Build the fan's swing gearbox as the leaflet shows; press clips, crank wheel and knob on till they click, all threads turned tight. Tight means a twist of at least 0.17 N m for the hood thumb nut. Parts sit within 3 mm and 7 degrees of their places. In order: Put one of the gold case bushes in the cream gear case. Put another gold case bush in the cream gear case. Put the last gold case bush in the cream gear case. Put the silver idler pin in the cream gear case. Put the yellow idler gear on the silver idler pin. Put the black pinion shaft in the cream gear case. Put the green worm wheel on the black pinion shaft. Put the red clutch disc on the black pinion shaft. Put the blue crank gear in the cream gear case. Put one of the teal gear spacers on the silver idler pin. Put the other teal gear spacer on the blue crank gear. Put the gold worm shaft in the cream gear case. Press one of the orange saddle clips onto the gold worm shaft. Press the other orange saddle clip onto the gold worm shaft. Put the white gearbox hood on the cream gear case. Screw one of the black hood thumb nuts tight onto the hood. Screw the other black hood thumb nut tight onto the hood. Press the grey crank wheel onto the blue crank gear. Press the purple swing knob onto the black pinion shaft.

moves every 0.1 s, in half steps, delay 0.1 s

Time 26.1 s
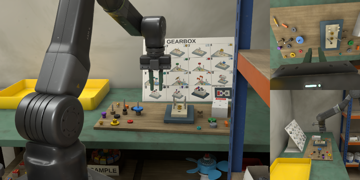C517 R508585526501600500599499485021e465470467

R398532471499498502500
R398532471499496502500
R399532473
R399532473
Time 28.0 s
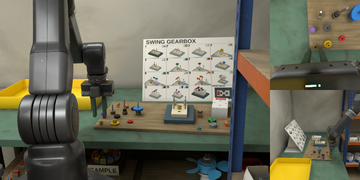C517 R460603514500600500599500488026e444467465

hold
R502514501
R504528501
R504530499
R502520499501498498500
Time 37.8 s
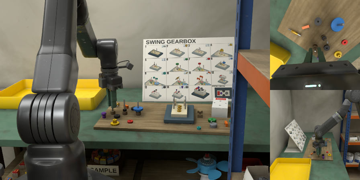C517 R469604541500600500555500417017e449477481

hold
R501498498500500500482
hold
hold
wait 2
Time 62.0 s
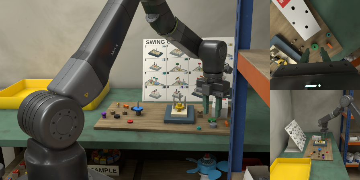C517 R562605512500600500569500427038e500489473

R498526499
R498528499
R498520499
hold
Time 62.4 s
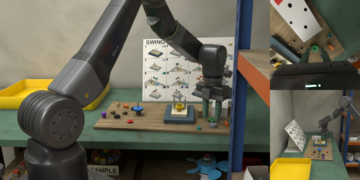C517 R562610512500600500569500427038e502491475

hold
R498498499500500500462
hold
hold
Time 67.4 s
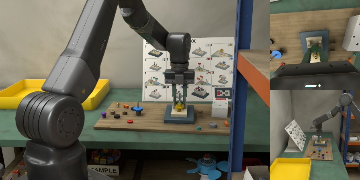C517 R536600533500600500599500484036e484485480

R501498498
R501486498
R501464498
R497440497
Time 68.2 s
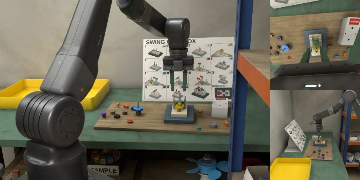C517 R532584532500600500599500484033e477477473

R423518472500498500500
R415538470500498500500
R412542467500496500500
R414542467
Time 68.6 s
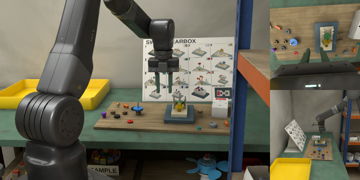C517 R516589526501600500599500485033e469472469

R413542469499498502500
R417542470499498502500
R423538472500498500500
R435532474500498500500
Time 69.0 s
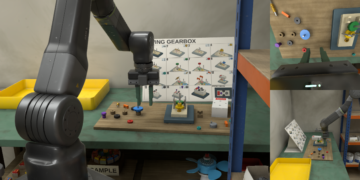C517 R498598520500600500599500487033e462470469

R448524480
R464518487
R481516492
R493512496
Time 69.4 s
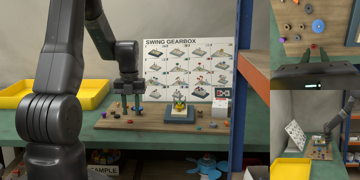C517 R488603517500600500599500488033e458470470

R497504497500498500500
hold
R501498498
hold
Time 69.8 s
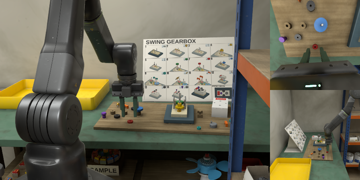C517 R487605517500600500599500489033e458471471

hold
hold
R501498498
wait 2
R501514496
R501528496
R501530498
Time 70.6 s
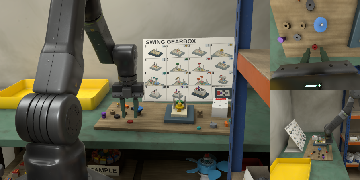C517 R487608516500600500599500489033e459472473

R499520498
R499510498
R501502498502500501500
R501498498
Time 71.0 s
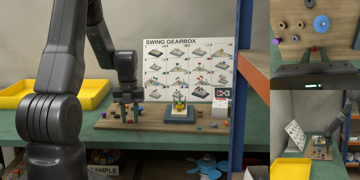C517 R487611516500600500599500489033e460474475

R499498498500500500467
hold
hold
R501498498
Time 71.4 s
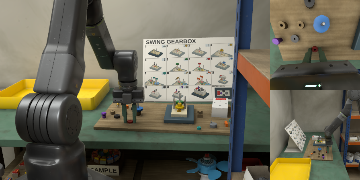C517 R487611516500600500599500489020e460474475

hold
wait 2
R506478500
R516458503
R539450510500502500500
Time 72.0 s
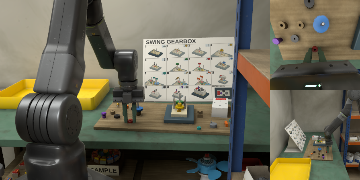C517 R488607517500600500599500489020e460472472

R563452519
R580454527500504500500
R584456528
R584458528500502500500
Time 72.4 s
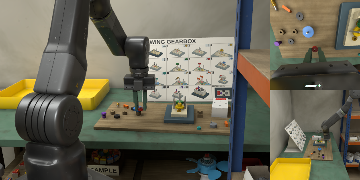C517 R502597521500600500599500487020e466472470

R585458528500502500500
R585458528500504500500
R582458527
R574460525501502498500
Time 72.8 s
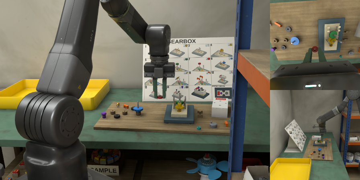C517 R521588528499600500599501485020e474475471

R565466520501502498500
R552480516
R538498512
R521510506
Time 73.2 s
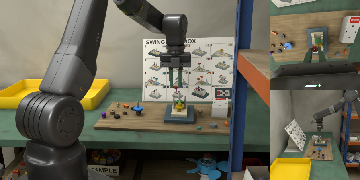C517 R534583532500600500599500484020e480478474

R506516502
R500512500
hold
hold
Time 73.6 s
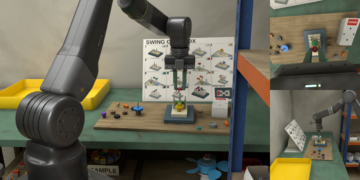C517 R536586533500600500599500484020e481480475

R499500498
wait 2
R498508499
R498516499500502500500
R498518499
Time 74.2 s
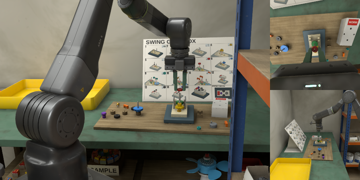C517 R536587533500600500599500484020e481480476

R498514499
hold
hold
hold
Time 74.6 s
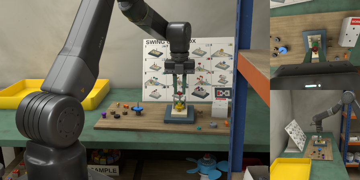C517 R536590533500600500599500483020e482481477

hold
R501518498
R501536498
R499538498
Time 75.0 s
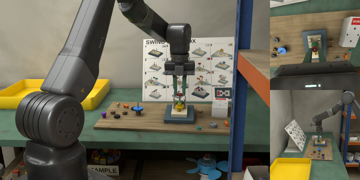C517 R536594533500600500599500483020e483483478

R498526499
R498512499
hold
hold
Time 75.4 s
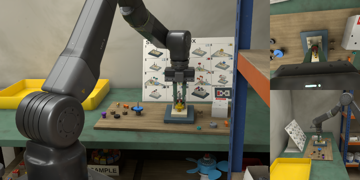C517 R536597533500600500599500483020e483484479

R501500498500500500510
R501500498500500500507
hold
hold
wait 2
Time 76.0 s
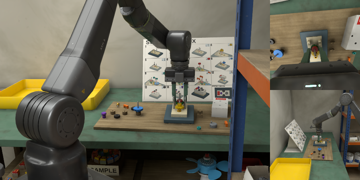C517 R536598533500600500599500483027e483484480

R499482498
R499458498
R494432500
R485418500
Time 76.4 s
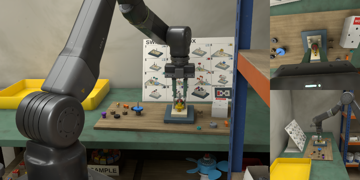C517 R535590533500600500599500483027e481481477

R462430501500498500500
R432466502500496500500
R411502504500496500491
R400526505500496500500
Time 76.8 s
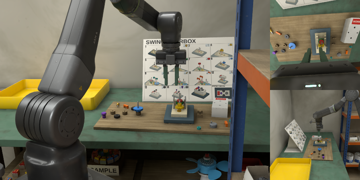C517 R523582534500600500599500485027e473475472

R398536504499496502500
R402538505499496502500
R413532505
R430524502500498500500
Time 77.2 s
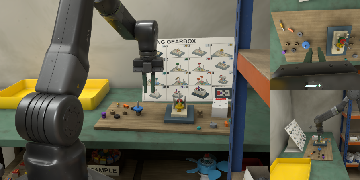C517 R502589536500600500599500487018e464473474

R452518500
R475516501
R490512499
hold
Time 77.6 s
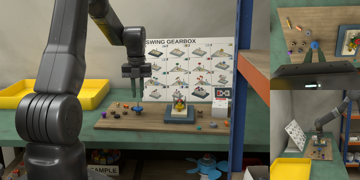C517 R495593536500600500599500488018e461474475

hold
hold
R499516496502498501500
R497534495
R497534495
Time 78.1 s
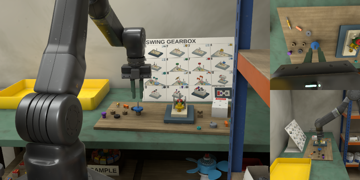C517 R495596536500600500599500489018e462475477

R499524498
R501512498
hold
hold
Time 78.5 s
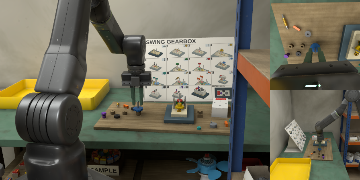C517 R495601536500600500599500489018e462476479

R499498498500500500482
hold
hold
hold
hold
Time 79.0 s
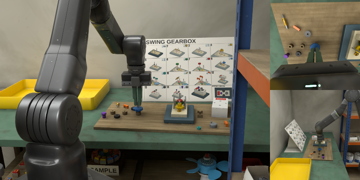C517 R495601536500600500599500489004e462476479

hold
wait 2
R501474498
R503448497
R515426492
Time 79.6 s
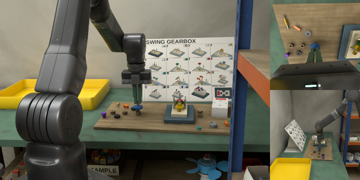C517 R495595536500600500599500489004e461474475

R531420487
R560436476502502499500
R581462466504504499500
R595484462504504499500
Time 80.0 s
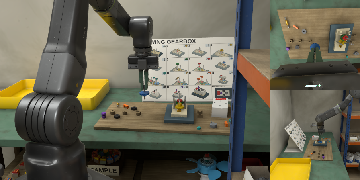C517 R507582531500600502599500487004e465470467

R597492463502504499500
R595498462502504499500
R588502464502504499500
R570516471502504499500
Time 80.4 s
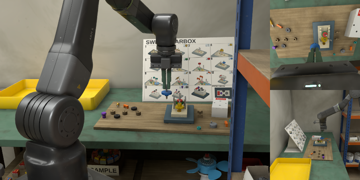C517 R527582523500600504599501485004e474471465

R546530481
R522534490
R507528496
R501514498
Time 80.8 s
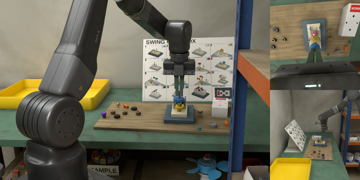C517 R534589521500600505599500484004e479474467

R499504498
hold
hold
R498500499
hold
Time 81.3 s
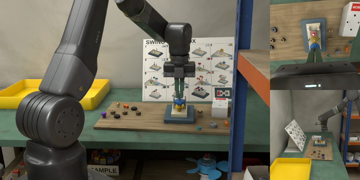C517 R534589521501600505599500484004e479474468

hold
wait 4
R498508499
R498518499
R498522499
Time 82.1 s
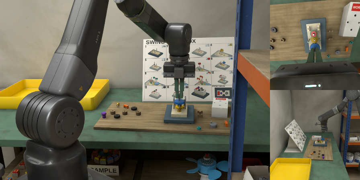C517 R534591521501600505599500484004e480475469

R498518499498502499500
R498514499494502500500
R499510502491500501500
R499506502
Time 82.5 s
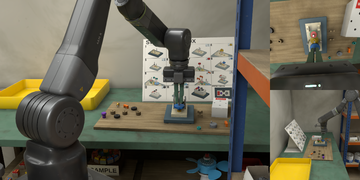C517 R534595521500600502599500483004e481478472

hold
hold
R499498498500500500510
R499498498500500500509
hold
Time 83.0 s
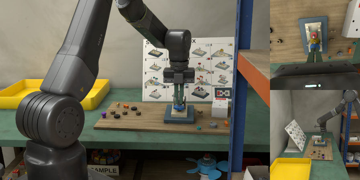C517 R534595521500600500599500483004e481478472

hold
R500494500
R501474498
R502454494500504500500
